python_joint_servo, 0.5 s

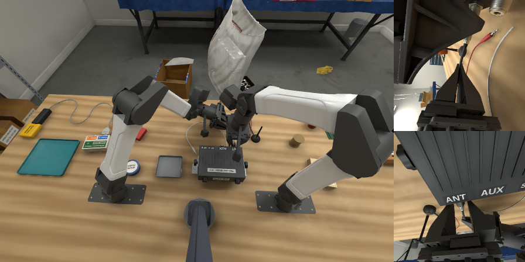R joints 39 -1 120 53 94 39, 253 -124 54, 15 3 -99, 0 100 3, 28. L joints 38 39 107 -24 33 67, 331 -122 54, -16 -94 -29, -3 29 -96, 4. Camera -88 4 634, 57 3 -82, 5 -100 0
right.servo_j([0.683, -0.012, 2.089, 0.927, 1.647, 0.682])
right.gripper.move(0.028)
left.servo_j([0.665, 0.681, 1.875, -0.425, 0.569, 1.164])
left.gripper.move(0.004)

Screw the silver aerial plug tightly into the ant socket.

right.servo_j([0.365, -0.181, 2.365, 0.625, 1.103, 0.486])
right.gripper.move(0.013)
left.gripper.move(0.002)
